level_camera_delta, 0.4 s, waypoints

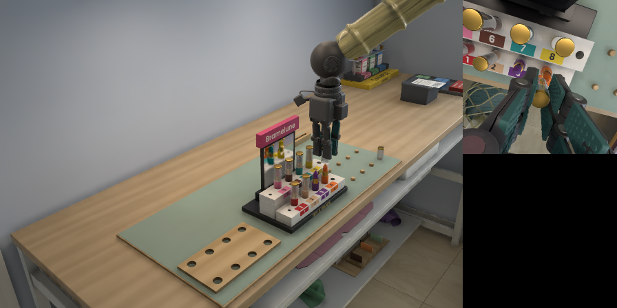R 217 503 1030, 1 100 0, 69 -1 73, 15. Base. Camera 1519, -2 44 90, 100 5 0

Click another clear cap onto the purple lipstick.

R474507477499500501485 B500500500
